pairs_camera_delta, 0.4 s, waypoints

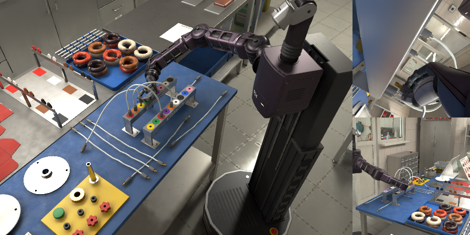R -155 -86 1359, -69 63 -35, 70 45 -56, 11, tips 14 27 105, 20 50 105, 5 51 104, -8 36 47, -18 35 43. Base. Camera 1077, 0 -68 -73

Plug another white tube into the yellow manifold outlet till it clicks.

position x=-1 y=+0 z=+0 grip=-11 thumb thumb_x=+2 thumb_y=+17 thumb_z=-6 index index_x=-2 index_y=-11 index_z=-4 middle middle_x=+0 middle_y=-6 middle_z=-3 ring ring_x=+0 ring_y=+0 ring_z=+0 little little_x=+0 little_y=+0 little_z=+0 | base forward=+0 left=+0 turn_left=+0.0
